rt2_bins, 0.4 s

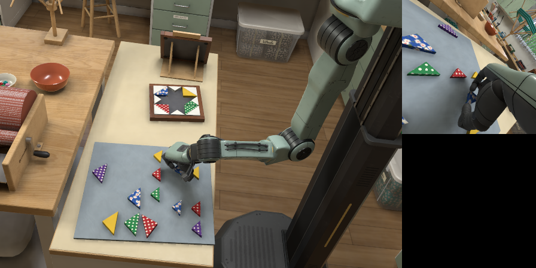R 488 46 27, -13 -16 -98, 78 -62 0, 22, tips 22 27 129, 22 84 131, 8 53 81, -13 50 71. Base. Camera 514 1056 1169, -6 -73 -68, -99 -4 13

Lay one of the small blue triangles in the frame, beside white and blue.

0 135 99 149 129 129 155 239 128 128 128 128 128 128 128 128 128 128 128 128 128 128 128
